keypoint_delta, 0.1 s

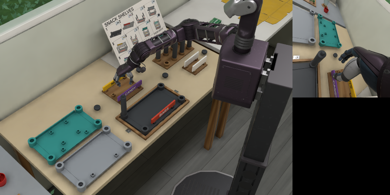R -94 1220 1300, 6 100 1, -99 6 -9, 40, tips 13 13 104, 20 66 105, 6 66 105, -8 34 55, -18 33 50. Base. Camera 1405, 0 71 70, 100 -1 0

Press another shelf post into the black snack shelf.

R525522623510497487511503505t500500500i500500500m500500500r500500500l500500500 B500500500
